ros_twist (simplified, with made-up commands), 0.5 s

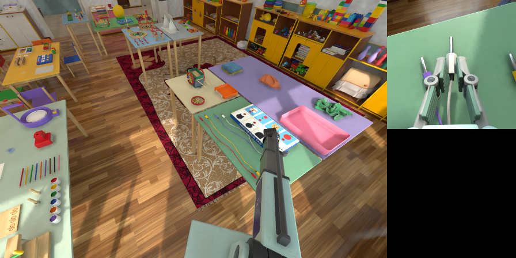R 592 -222 44, -59 -37 -72, -50 87 -4, 14. Base. Camera 31 187 944, 64 15 -75, 22 -98 0

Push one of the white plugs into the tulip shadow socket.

twist: {linear: {x: 0.063, y: 0.006, z: 0.066}, angular: {x: -0.11, y: -0.58, z: -0.41}}
gripper: {position: 0.000}
cmd_vel: {linear: {x: 0.000, y: 0.000}, angular: {z: 0.000}}
